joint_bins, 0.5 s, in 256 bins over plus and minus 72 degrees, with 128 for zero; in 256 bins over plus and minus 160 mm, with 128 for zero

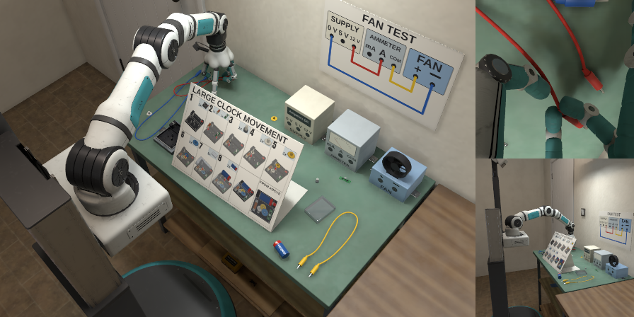R joints -25 70 51 0 58 65, 704 306 846, 0 0 -100, 77 -64 0, 16, tips 0 -21 132, 101 -33 139, 9 8 132, -9 11 132, -103 -34 137. Torso joints 726. Base. Camera -138 -749 2051, 40 48 -78, 71 -70 -6

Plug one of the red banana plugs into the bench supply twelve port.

130 124 133 128 126 125 20 128 128 128 129 127 127 128 128 128 128 128 129 128 128 128 128 128 128 128
